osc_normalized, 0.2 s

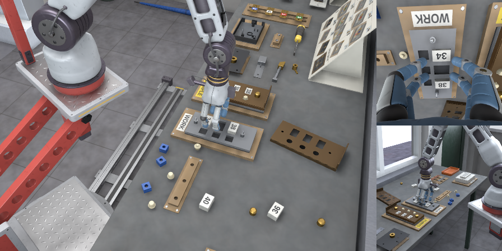R 485 -376 56, 0 -1 -100, 92 40 0, 48, tips 18 -31 147, 18 33 147, -18 30 146, -18 -30 147. Base. Camera -115 -864 830, 49 49 -72, 71 -70 1

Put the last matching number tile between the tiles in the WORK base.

[-0.080, -0.243, 0.063, -0.050, -0.021, -0.048, 0.20, 0.000, -0.009, 0.000, 0.000, 0.006, 0.000, 0.000, 0.017, -0.001, 0.000, -0.015, -0.001, 0.000, 0.000, 0.000]
